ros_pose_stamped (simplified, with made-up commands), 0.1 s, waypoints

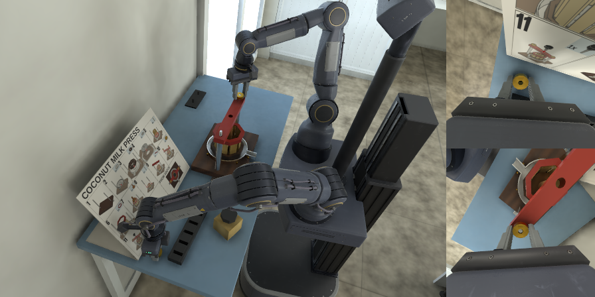R 389 -194 233, 0 0 -100, 80 60 0, 33. L 540 415 16, 0 0 -100, 9 -100 0, 32. Base. Camera 303 865 1005, 9 -69 -72, -98 -19 7
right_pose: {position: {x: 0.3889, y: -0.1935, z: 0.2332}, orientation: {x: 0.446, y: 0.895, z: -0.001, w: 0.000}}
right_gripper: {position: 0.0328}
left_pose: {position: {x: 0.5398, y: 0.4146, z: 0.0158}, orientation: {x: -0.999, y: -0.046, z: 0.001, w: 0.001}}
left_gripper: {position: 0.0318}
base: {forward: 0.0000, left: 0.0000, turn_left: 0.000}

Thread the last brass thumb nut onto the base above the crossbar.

right_pose: {position: {x: 0.3888, y: -0.1930, z: 0.2339}, orientation: {x: 0.446, y: 0.895, z: -0.002, w: -0.001}}
right_gripper: {position: 0.0000}
left_pose: {position: {x: 0.5407, y: 0.4097, z: 0.0308}, orientation: {x: -0.999, y: -0.046, z: 0.002, w: -0.003}}
left_gripper: {position: 0.0224}
base: {forward: 0.0000, left: -0.0002, turn_left: 0.001}
